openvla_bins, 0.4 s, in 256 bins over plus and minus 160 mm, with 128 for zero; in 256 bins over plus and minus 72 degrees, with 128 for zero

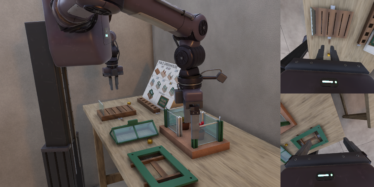R 151 97 776, 7 96 27, 0 27 -96, 110. L -150 -34 1512, 6 96 26, 93 -15 34, 20. Base. Camera 1391, -7 -96 -27

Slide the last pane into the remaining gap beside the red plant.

128 128 128 128 128 128 255 67 159 164 128 128 128 46 128 128 128
